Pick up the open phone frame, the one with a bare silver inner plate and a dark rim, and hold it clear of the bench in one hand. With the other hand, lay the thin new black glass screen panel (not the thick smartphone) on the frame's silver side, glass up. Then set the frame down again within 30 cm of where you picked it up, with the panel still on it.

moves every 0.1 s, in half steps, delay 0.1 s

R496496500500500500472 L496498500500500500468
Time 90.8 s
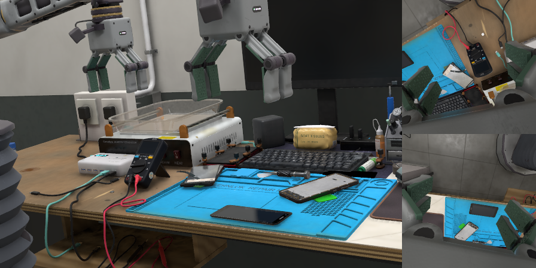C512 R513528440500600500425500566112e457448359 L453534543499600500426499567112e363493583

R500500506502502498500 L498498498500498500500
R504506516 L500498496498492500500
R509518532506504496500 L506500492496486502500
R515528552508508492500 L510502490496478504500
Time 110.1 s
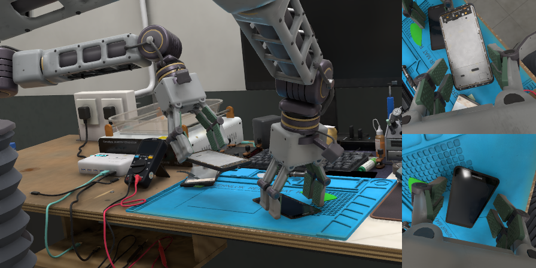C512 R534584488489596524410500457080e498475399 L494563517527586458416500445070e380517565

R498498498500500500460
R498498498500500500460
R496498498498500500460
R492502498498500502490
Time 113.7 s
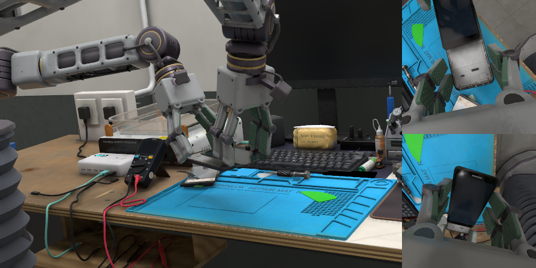C512 R514557488489596524415503448065e491474382 L494563517529586457416501445070e379518566

R477500531
R471502539
R469504539500500500500
R473502535
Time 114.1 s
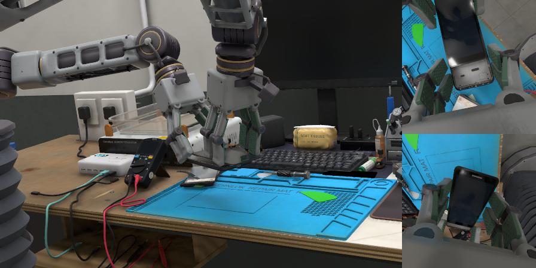C512 R509558495489596524415503448065e493469389 L494563517529586457416501445070e379518566

R479500528
R484498518
R490498510
hold
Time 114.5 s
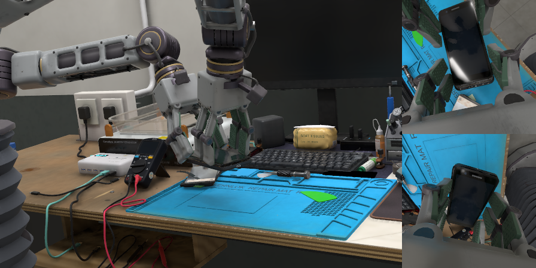C512 R506559501489596524415503448065e494465396 L494563517529586457416501445070e379518566

R496496500
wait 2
R496498500
R496500502500498500500
R496500502502498500500
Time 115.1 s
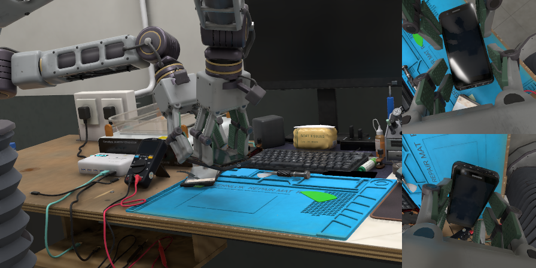C512 R505559502489596524415503448065e494465396 L494563517529586457416501445070e379518566

hold
R498498500 L496496498
R498498500500500500517
hold
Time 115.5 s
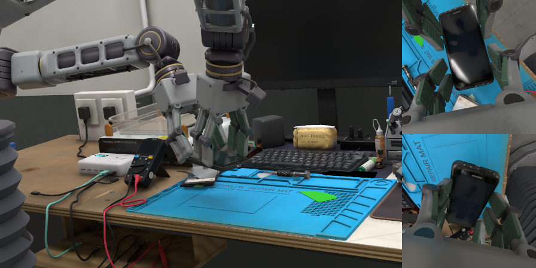C512 R505560502488596525415503447065e494465396 L494563517529586458417501445070e379518566

hold
hold
R498494498
R498488496
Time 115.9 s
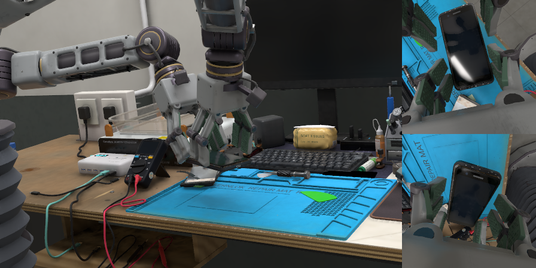C512 R506560502488596525415503447082e494465397 L494563517529586457416501445070e379518566

R502482492
R510470480
R519456466500500502500
R529450453498498504500
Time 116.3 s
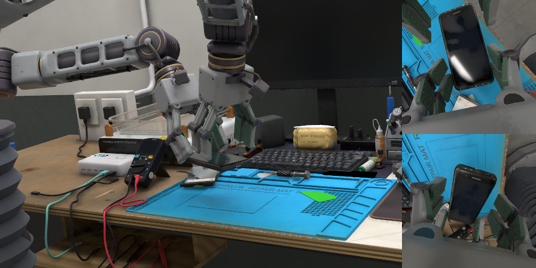C512 R507555499488596525415503447082e494466393 L494563517529586457416501445070e379518566

R533452447
R527460457
R517472470498500502500
R508484486
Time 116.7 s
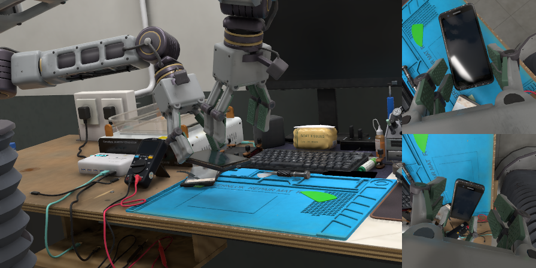C512 R513547489486596525416501446082e491472382 L494563517529586457416501445070e379518566

R502494496498500500500
hold
hold
R496496498 L498504500
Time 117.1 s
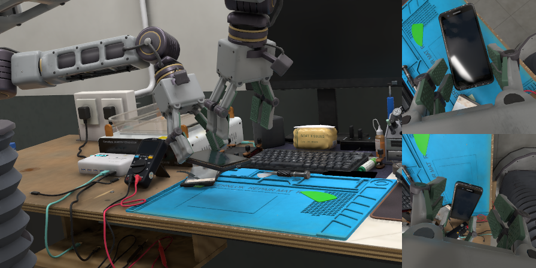C512 R514546488485596524416500446082e490472381 L494563517529586457416501445070e379518566

L498514498
L498528498
L498540500
L496552500
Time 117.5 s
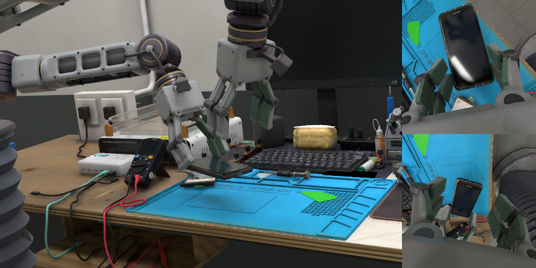C512 R514546488485596524416500446082e490472381 L494567517529586457416501445070e379520565

L496556500502500500500
L498550500
L498538500
L496528500
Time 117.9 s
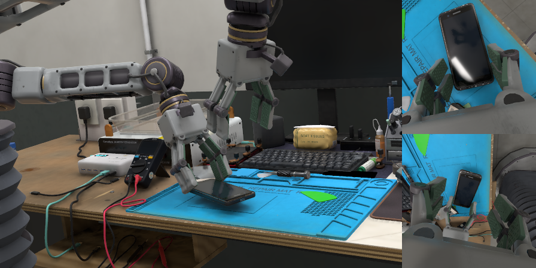C512 R514546488485596523416500446082e490472381 L494580517528586458416501446070e379524563

L496518500
L498506500
L498500500
L498500500
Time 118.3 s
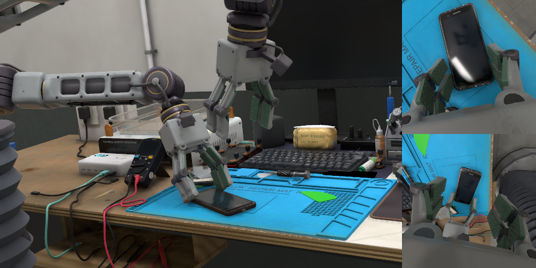C512 R514546488485596523416500446082e490472381 L494584517528586458416501446070e379526562

hold
hold
L498500500500500498516
hold
L496500498
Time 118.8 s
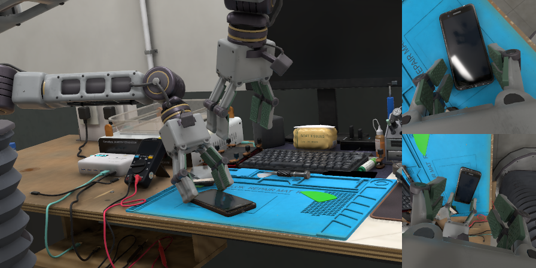C512 R514546488485596524416500446082e490472381 L494584517528586458416501446078e379526562

hold
L496492500
L496486500
L496472502
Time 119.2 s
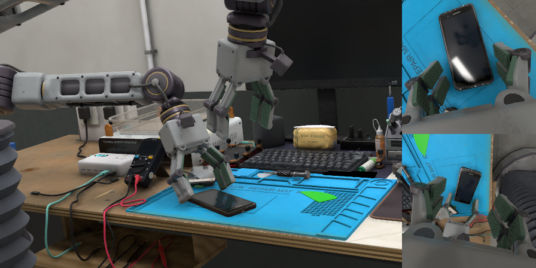C512 R514546488485596523416500446082e490472381 L494584517529586458416501446086e379526562

L492454508
L488438516
L484430520
L482436520
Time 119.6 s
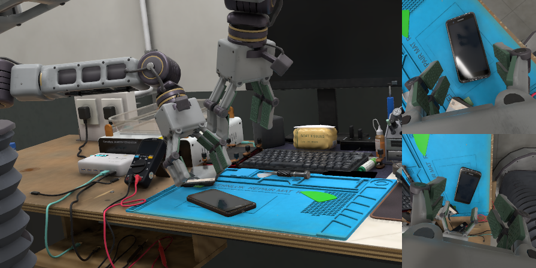C512 R514546488485596524416500446082e490472381 L492574519529586458416502445086e377523565

L486450516
L490470508
L496486504
hold
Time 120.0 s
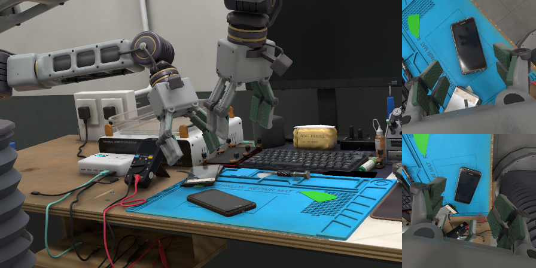C512 R514546488485596524416500446082e490472381 L490565522529586458416502446086e375519569

hold
hold
hold
hold
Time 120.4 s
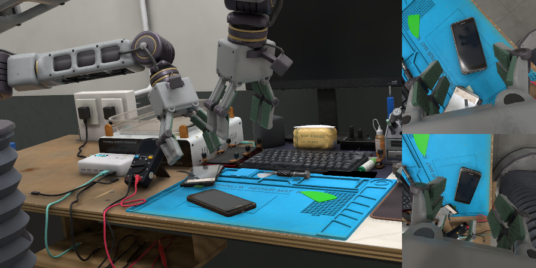C512 R514546488485596524416500446082e490472381 L490565522529586458416501446086e375519569

hold
hold
hold
hold
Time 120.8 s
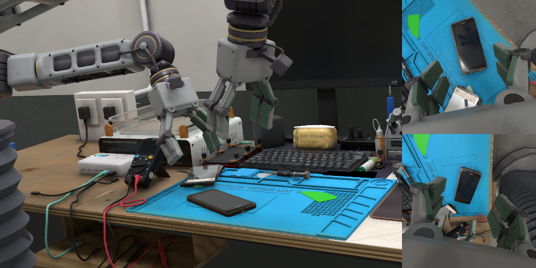C512 R514546488485596524416500446082e490472381 L490565522529586458416501446086e375519569

done
